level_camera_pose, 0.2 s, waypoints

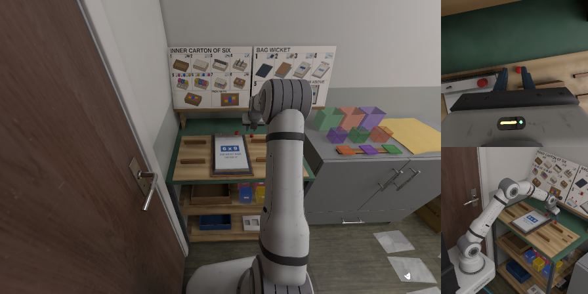R 169 555 780, 3 90 44, 100 -1 -5, 29. Base. Camera 628, 0 66 75, 100 0 0
R542639445503590544600499495029 B500500500

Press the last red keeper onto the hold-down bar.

R545644445503589545600499495029
